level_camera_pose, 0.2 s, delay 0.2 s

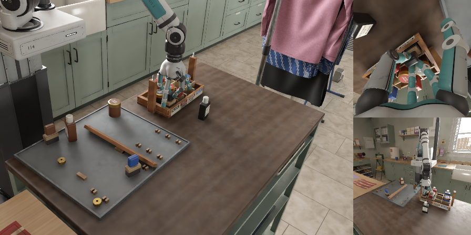R 41 712 1199, 0 100 0, -83 0 56, 15, tips 0 -18 147, 89 -29 145, 9 11 146, -9 11 146, -94 -30 143. Base. Camera 1683, 5 57 82, 100 -9 0
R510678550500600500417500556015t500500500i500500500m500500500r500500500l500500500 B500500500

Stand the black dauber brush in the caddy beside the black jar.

R510680550500600500417500556001t500501499m500499500r500499500
